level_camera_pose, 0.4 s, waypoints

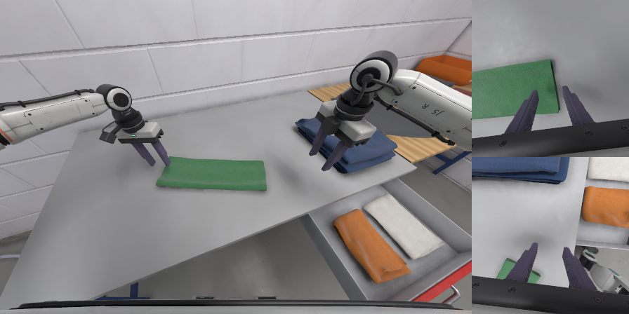R 266 373 327, 1 100 2, 29 1 -96, 54. L -290 458 387, 10 99 -1, -99 10 7, 52. Base. Head 0 48. Camera 1326, 0 74 67, 100 0 0
R566593332501600502529501404054 L427615347510599499401510507052 B500500500 E500500

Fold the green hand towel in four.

R567593331500600500526500403054 L427615346510599500401510503052
